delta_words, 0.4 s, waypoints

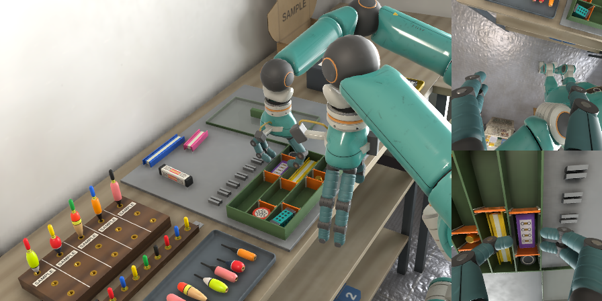R 56 799 1101, -1 100 0, -81 -1 59, 39, tips 0 -29 129, 12 27 131, -12 27 131. L 130 568 666, 0 100 0, 43 0 90, 126, tips 0 75 145, 12 -74 147, -12 -74 147. Base. Camera 1626, -5 56 83, 100 9 0

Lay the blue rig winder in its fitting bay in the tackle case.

R up 13 away 2 close 6t500504499i500497500m500498499 L right 0 B500500500
